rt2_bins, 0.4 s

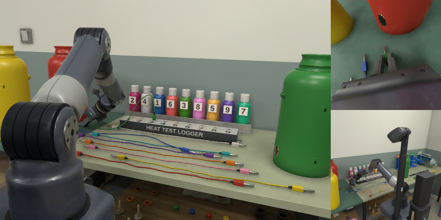R 632 334 17, 2 75 -66, 100 -4 -1, 13. Base. Camera -302 -375 375, 92 31 -25, 33 -94 2

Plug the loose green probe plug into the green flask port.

0 128 128 134 127 128 129 255 128 128 128
